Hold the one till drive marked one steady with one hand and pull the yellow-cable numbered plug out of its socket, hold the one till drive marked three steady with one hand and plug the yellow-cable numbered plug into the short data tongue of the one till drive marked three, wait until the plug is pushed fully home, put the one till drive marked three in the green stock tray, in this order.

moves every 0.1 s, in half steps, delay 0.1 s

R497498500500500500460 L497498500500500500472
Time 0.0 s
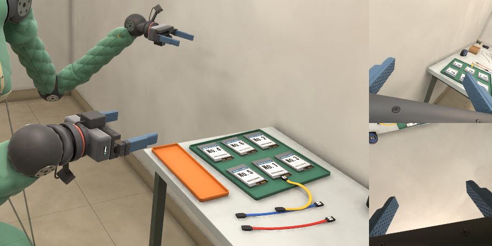C525 R482604460569507572428499570110e345677426 L509614670589507455456497410110e370694722

R503500505497498500460 L502500494
R514502511492496501460 L508502483502502501500
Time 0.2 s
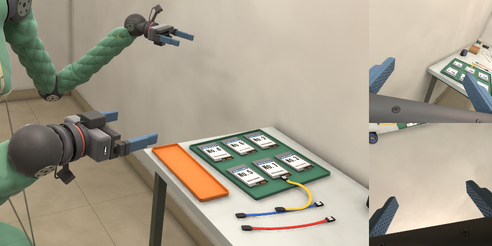C525 R482604461569507572428499570107e345677426 L509615670589507455456497410110e370694722

R528508519486492502460 L516504467503504502500
R541514529479490501460 L524508453506506505500
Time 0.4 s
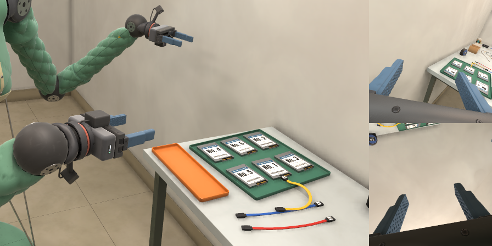C525 R484605462568510573427501568069e346676426 L511615668589508455455497411082e372694721

R551520535473488502466 L530512439507508508500
R559522541469484504500 L533514432507510508500
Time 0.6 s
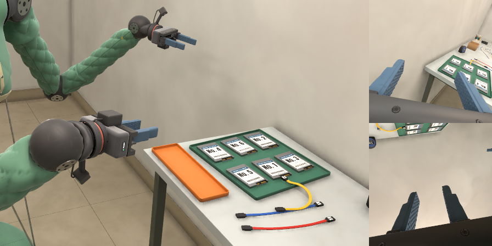C525 R489607465565517574424507565028e351674424 L514616662588511453453499412082e376694721

R562524544466482504500 L535516426508512506500
R564522545465482503500 L536518424508512506500
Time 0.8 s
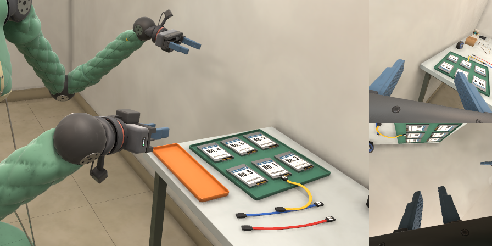C525 R496610470559526576420512559026e359669423 L518618654585514450450499414082e382692721

R565524543463484504500 L538516423508512509500
R563524542463484504500e593458514 L536516424508510509500
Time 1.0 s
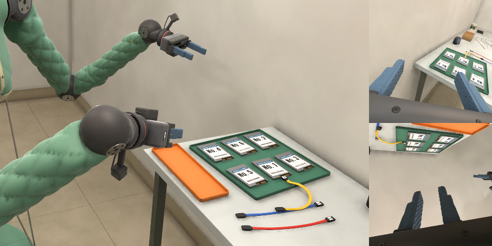C525 R503613475554537576416519551026e368664423 L522621646583518447446501416082e389691720

R565526543463484504500 L535516423508510509500
R565526543465482503500 L535520423507510508500
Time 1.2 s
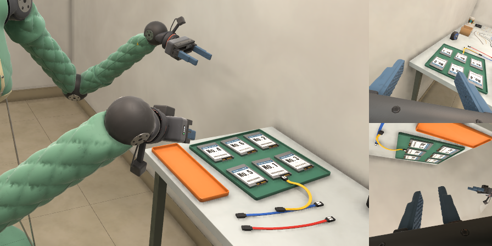C525 R510616479549547573413523543026e377660423 L526623638580523445443501418082e396689719

R565526541465482503500 L538518423508512506500
R562526541465484503500 L538518423509512507500
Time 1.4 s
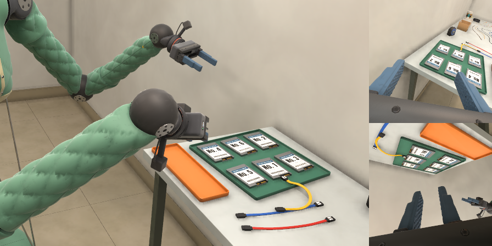C525 R517619483543557570410527534026e386655425 L531625630577526442440502420082e403688716

R562526541466484504500 L536518424508512509500
R562526541466484504500 L534518425507510508500
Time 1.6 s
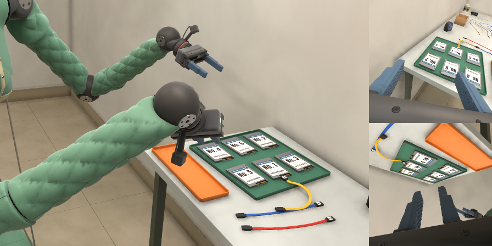C525 R524623488538566565408530525026e395650428 L535627622574530440436503423082e411687714

R563526539463484504500 L535520423508510506500
R562526538463484504500 L535520423509510507500
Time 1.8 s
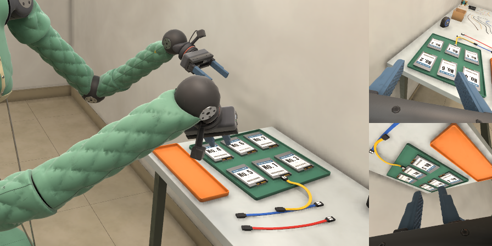C525 R531626492533574558406530515026e403645431 L539630614571534438434503425082e417686710

R563526539465482503500 L538520423508512509500
R563528539465482503500 L536520424507512508500
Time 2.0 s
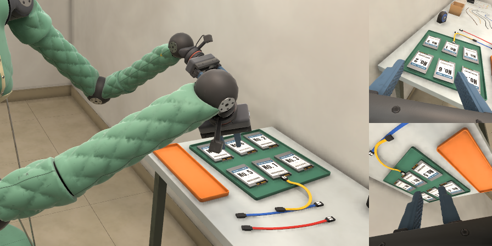C525 R538629496528582550405530505026e411639435 L543632606568538437431503428082e424685705

R562528538465484503500 L535522426507510508500
R560528540465484503500e575456569 L534522425509510507500
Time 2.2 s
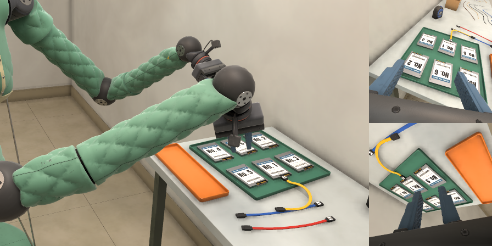C525 R545633500524588541404529495026e419634440 L548635598564541435428503431082e430683700

R562530538465482503500e575456576 L535522423509510507500
R562532538465482503500e571456581 L535524426509510507500
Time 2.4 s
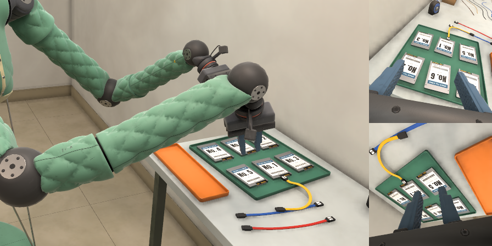C525 R552636505521593531405526485026e427629447 L552638590560546434425503434082e436682695

R560532537465484503500 L535526426507510508500
R557532537466484501500 L532526426507512508500
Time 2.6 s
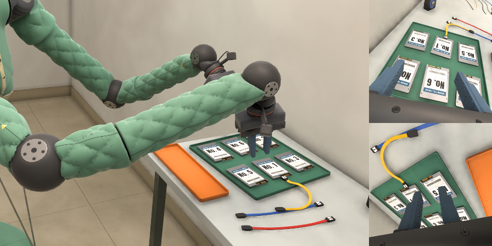C525 R559640509517596521406522476026e434624454 L556641582556549434423503437082e441680689

R559534539466482501500 L534528425507512508500
R557536537465482503500 L534528428509510507500
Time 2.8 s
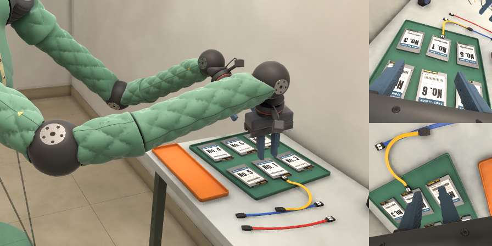C525 R565644513515598509407518467026e440619462 L560644574552552432420502440082e446678683

R556538542465482503500 L532532426509510507500
R555538540466484501500 L533534429508510506500e540484427
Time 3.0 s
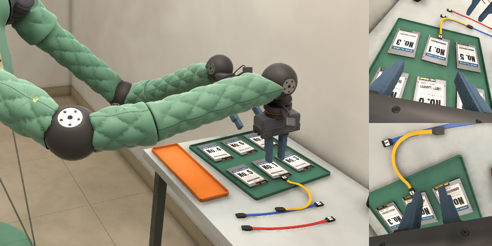C525 R572648517513599497409511459026e446615471 L564648566548556432418501443082e451676677

R547538537469486501500 L529534437508508506500e533486429
R540536534474488500500 L526532441506506505500
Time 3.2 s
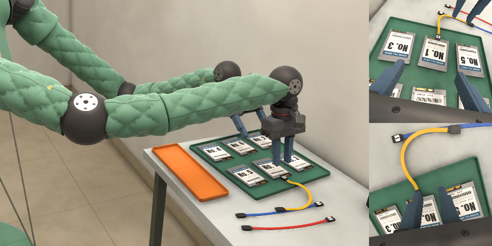C525 R578653521513598486412505453026e450610482 L567653559544559432416501446082e455674671

R529530528484492500500 L520524455503504502500
R520526523 L514520466
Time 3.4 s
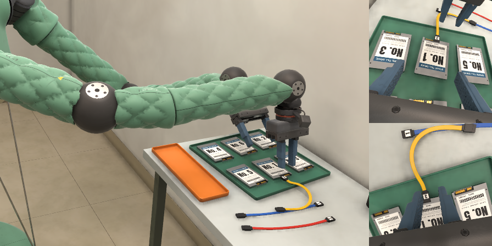C525 R582656524513597479414500450026e454608492 L570656554541561432414500448082e457673665

R512520517 L510512477
R505510509 L505510484
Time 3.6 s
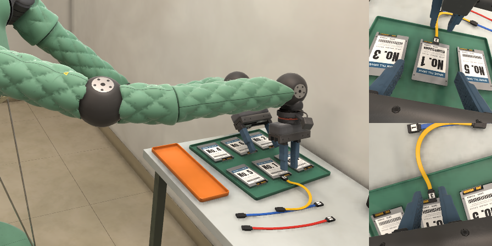C525 R585659526512597477414499449026e456607499 L572658551541561432414500449082e459672662

R501504506
L500498497
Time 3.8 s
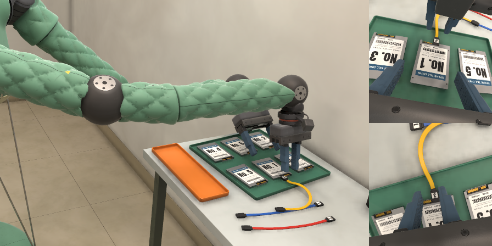C525 R585661527513597477414499449026e456607501 L573659549541561432414500449082e459673660

hold
hold
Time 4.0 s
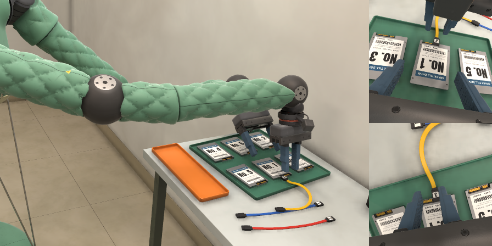C525 R586661528513597477414499449026e456607502 L573659549541561432414500449082e459673660

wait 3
L495494496
hold
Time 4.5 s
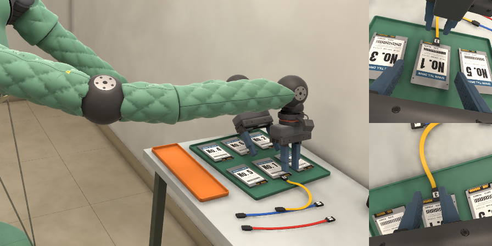C525 R586661528513597478414500449026e456607502 L573659549541561432414500449082e459673660

hold
hold
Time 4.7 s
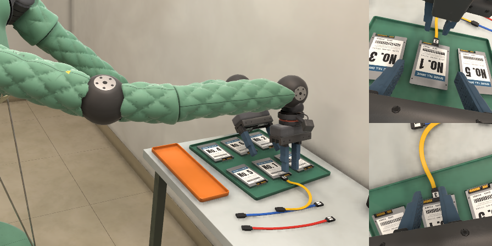C525 R585661528513597478414500449026e456607502 L573659549541561432414500449082e459673660

R491502498 L495500496
R487508497 L495506493
R487516497 L495516491
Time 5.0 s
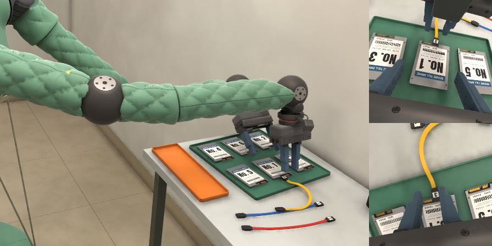C525 R585661528513597477414500449026e456608501 L572659549541561432414500449082e459673660

R490520497501498498500 L495520493
R492520497 L497520498
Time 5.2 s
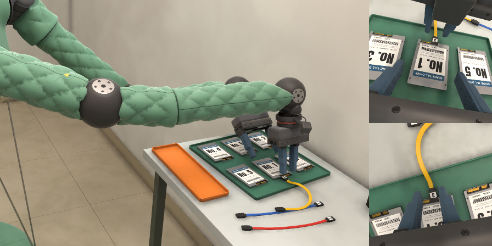C525 R584663527513597478414500449026e456609500 L572661548541561432414500449082e458673659

R494516498 L498516499
R494510501 L498510499
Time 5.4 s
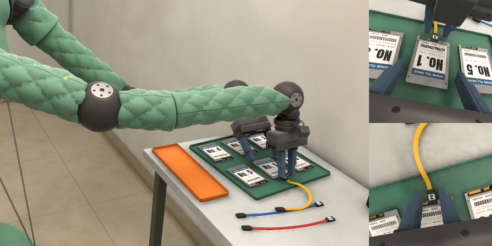C525 R584666527514597478414500448026e455611499 L572664548541561432414500449082e457674660

R496508499 L497506500
L497502500
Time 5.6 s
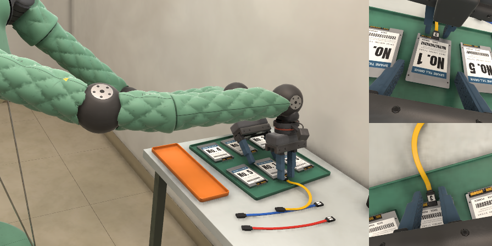C525 R584667527514597478415500448026e455612499 L572666548541561432414500449082e457675660

R496500499 L498500499
R496498499500500500500
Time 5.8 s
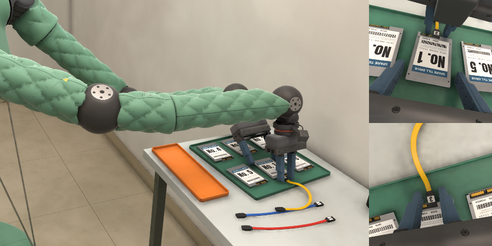C525 R584668527514597478414500448026e455612499 L572666548541561432414500449082e457675660

R496498499500500500474 L498496499500500500460
L498496499500500500460
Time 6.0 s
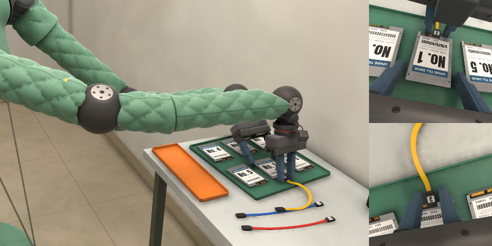C525 R584668527514597478414500448026e455612499 L572666548541561432414500449082e457675660

L498496499500500500460
L496496499500500500460
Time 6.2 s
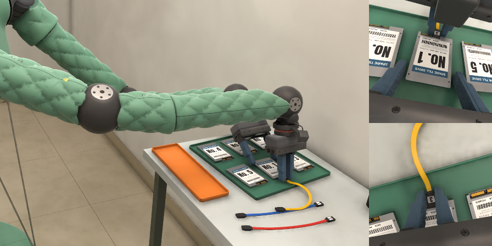C525 R584668527514597478414500448013e455612499 L572666548541561432414500449069e457675660

L496496499500500500490
L497496498500500500490
L498496499500500500490
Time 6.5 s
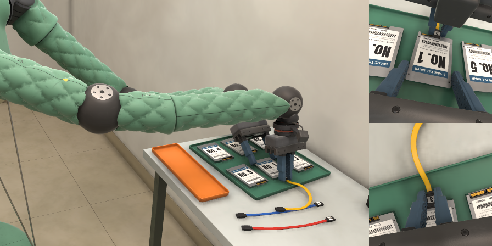C525 R584668527513597478415500448013e455612499 L572666548541561432414500448069e457675660

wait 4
R497496498
R499496494
R500496490
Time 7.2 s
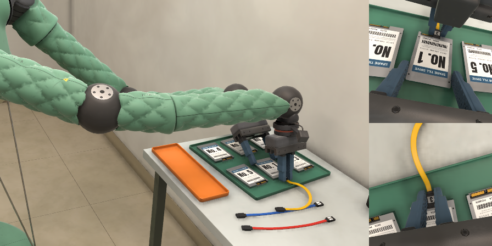C525 R584668527513597478415500448013e455612499 L572666548541561432414500448069e457675660

R501496488
R502496484
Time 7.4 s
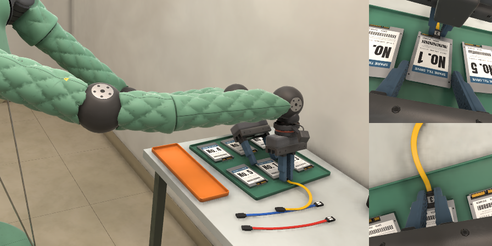C525 R584668527513597478415500448013e455612500 L572666547541561432415500448069e457675659

R504496482
R502496484
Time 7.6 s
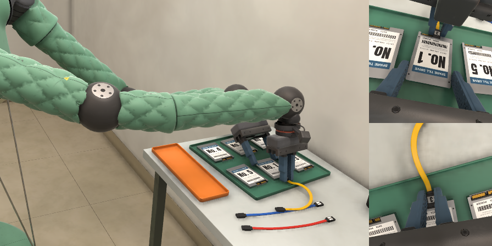C525 R584668526513597479415500448013e455611500 L573666547541561432415500448069e457675659

R501496488
hold
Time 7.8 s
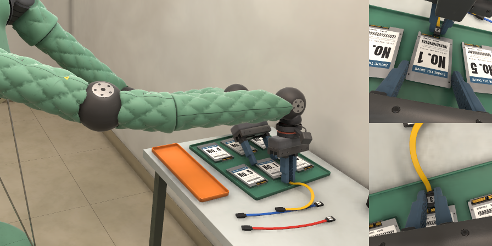C525 R585668525513597478415500448013e455611500 L572666548541561432414500448069e457675659

hold
hold
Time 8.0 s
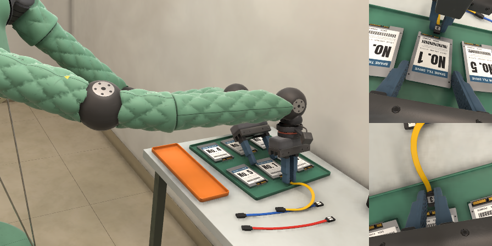C525 R586668524514597478414500448013e455611501 L572666548541561432414500448069e457675660

hold
hold
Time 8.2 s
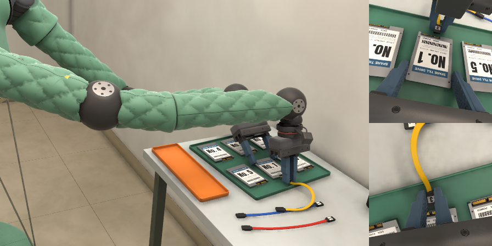C525 R586668524514597478414500448013e455611501 L572666548541561432414500448069e457675660

hold
L496496499500500500514
L496496499500500500511
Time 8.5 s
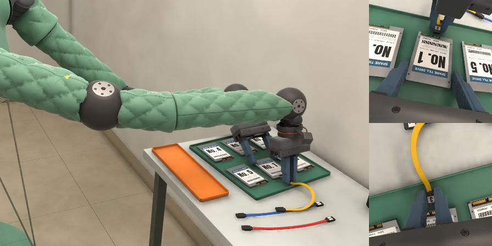C525 R586668524514597478414500448013e455611501 L572666548541561432414500448069e457675660

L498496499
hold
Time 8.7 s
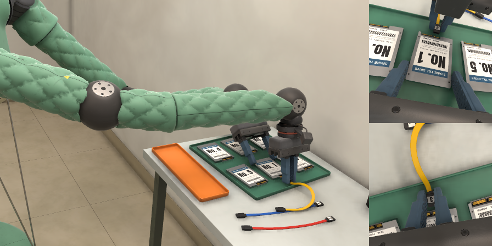C525 R586668524513597478414500448013e455611501 L572666548541561432414500448076e457675660

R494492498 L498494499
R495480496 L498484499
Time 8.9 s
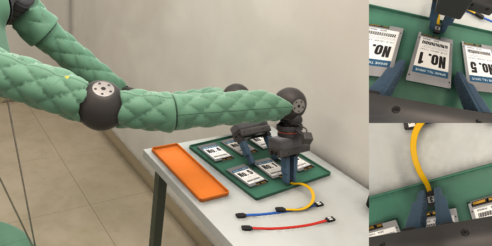C525 R586668524514597478414500448013e455611501 L572666548541561432414500448080e457675660

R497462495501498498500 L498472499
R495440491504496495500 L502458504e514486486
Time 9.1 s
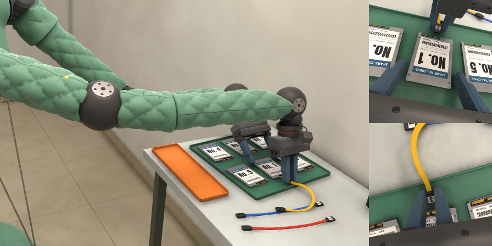C525 R586667524514597478414500448014e455610500 L572666548541561432414500448080e457675660

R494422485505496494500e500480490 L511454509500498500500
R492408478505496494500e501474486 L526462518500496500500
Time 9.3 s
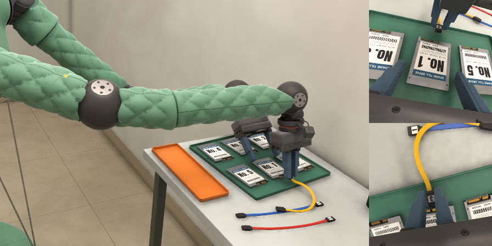C525 R586662523515597479415502447014e455608496 L573662548541561432414500448080e458673659

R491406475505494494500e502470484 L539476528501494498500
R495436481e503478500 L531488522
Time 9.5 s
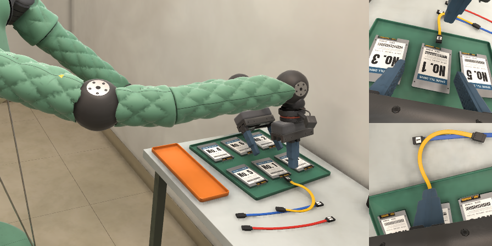C525 R585653521518596481416505446000e454606491 L575658550542561433415500447080e460672659

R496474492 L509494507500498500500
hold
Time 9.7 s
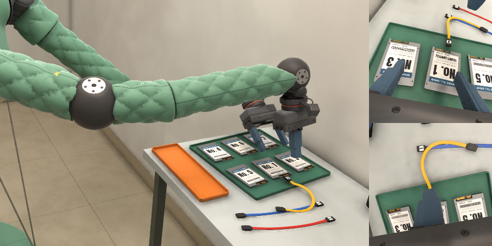C525 R585644519520596482417507444000e454603487 L579656553543561434416501446080e461670659

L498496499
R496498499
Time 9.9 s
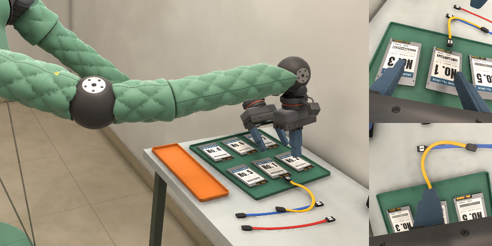C525 R585645519520596482417507444000e454603488 L579657553543561434416500445080e461670659

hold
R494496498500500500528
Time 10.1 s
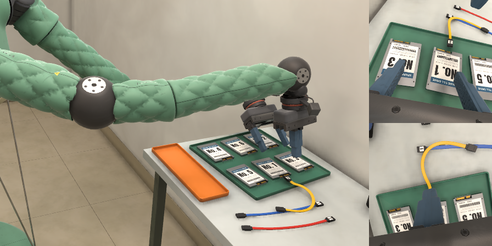C525 R585645519520596482417507444000e454603488 L579657553543561434416500445080e461670659

R495502503500500503500 L505496504
R497512513501500506500 L514496511500498500500
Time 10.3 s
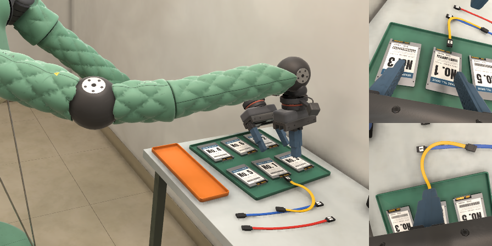C525 R585645519520596482417506444000e453603487 L579657553543561434416500445080e461670659

R500530520501502508500 L528498519500496500500
R498544522503502512500 L537500527500494500500
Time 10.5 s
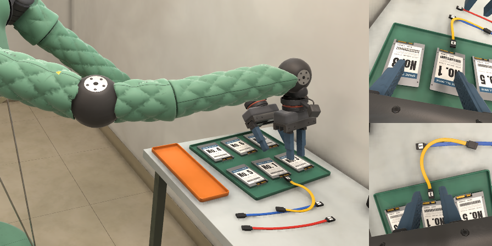C525 R585647521517597482417504444028e454603490 L582657554544561434417500445080e462669659

R495556516503502512500 L540502527
R493558512504500511500 L533504523501496498500
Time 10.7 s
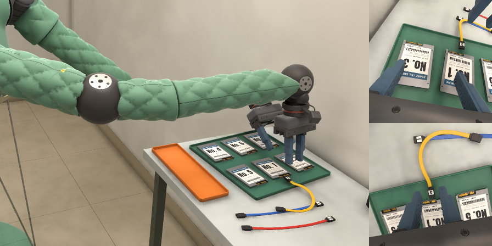C525 R585653523512598483416501445028e455604495 L586657558545561435418500443080e463668660

R492552504502500507500 L522508514501496498500
R492542501 L511508509500496500500
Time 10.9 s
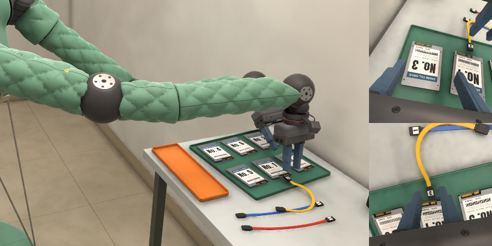C525 R585659524508598484416498445028e456605500 L590659560546561436418500442080e464666660

R493532499 L503504502500498500500
R493522499 L500500500
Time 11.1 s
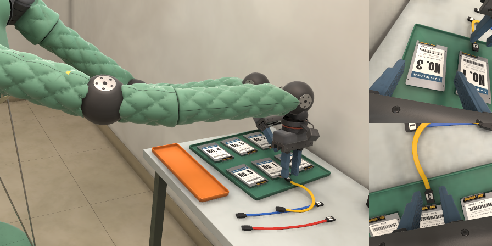C525 R585664524507598484416498445028e456607502 L591660560546561436419500441080e464666660

R494514501
R494506501
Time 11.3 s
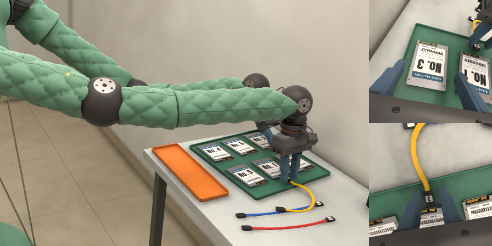C525 R585666524508598484416498445028e456608502 L591660561547562436419500441080e464666660

R494500501
L497496500
